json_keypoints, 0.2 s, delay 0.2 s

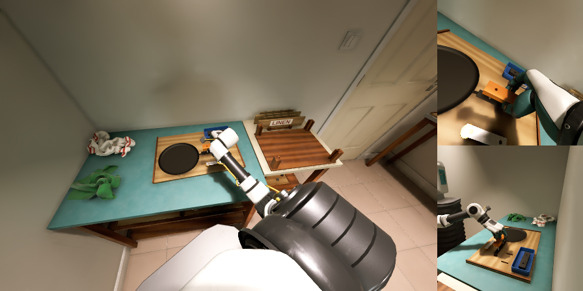R 512 -379 886, 19 7 -98, 88 -45 14, 27, tips 15 26 124, 23 68 125, 6 68 125, -10 43 56, -22 42 51. Base. Head -38 47. Camera 60 -54 1493, 53 -42 -74, -62 -79 1
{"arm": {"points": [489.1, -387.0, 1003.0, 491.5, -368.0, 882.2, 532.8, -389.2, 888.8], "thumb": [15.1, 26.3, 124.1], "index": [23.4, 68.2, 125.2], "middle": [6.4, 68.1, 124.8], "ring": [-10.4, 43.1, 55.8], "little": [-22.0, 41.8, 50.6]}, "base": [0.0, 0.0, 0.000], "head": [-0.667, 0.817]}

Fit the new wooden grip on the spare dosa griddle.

{"arm": {"points": [489.0, -387.2, 996.4, 497.9, -371.5, 876.7, 526.3, -386.1, 881.3], "thumb": [17.2, 47.4, 118.0], "index": [22.3, 57.7, 123.0], "middle": [5.4, 59.1, 121.8], "ring": [-10.7, 43.4, 55.6], "little": [-21.6, 41.8, 50.5]}, "head": [-0.665, 0.816]}
